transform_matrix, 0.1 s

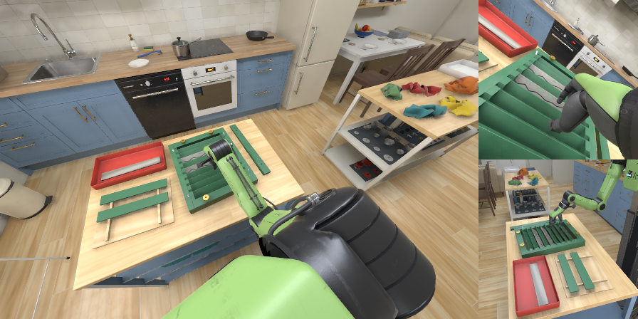R 558 -198 96, 3 0 -100, 99 -14 3, 26, tips 15 18 125, 15 75 126, 6 43 74, -10 40 66. Base. Head -35 52. Camera 110 -43 704, 51 -35 -79, -57 -82 0
matrix: 0.138 0.990 0.028 0.558 0.990 -0.138 -0.003 -0.198 0.000 0.028 -1.000 0.096; gripper: 0.026; thumb: 0.015 0.018 0.125; index: 0.015 0.075 0.126; middle: 0.006 0.043 0.074; ring: -0.010 0.040 0.066
base: 0.000 0.000 0.000
head: -0.609 0.906

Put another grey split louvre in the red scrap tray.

matrix: 0.140 0.988 -0.069 0.586 0.990 -0.141 -0.002 -0.202 -0.011 -0.068 -0.998 0.094; gripper: 0.011; thumb: 0.015 0.029 0.124; index: 0.015 0.064 0.126
head: -0.608 0.906
